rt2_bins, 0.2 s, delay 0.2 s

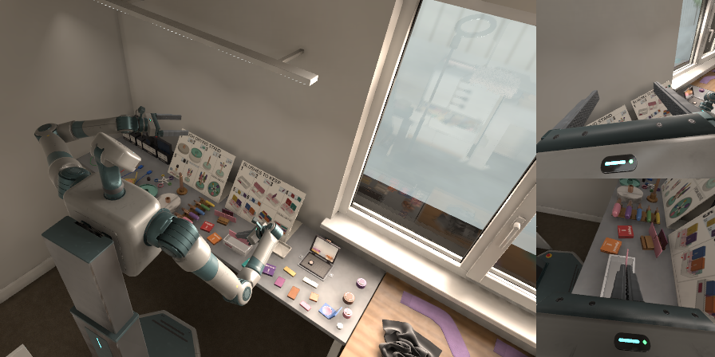R 565 -198 72, 7 75 -66, 100 -10 0, 2. L 647 193 556, 77 -61 -18, -62 -78 0, 128. Base. Camera -530 -797 1560, 69 30 -65, 47 -88 9

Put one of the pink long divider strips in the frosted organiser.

0 128 128 128 128 128 128 255 128 128 128 128 128 128 0 128 128 128
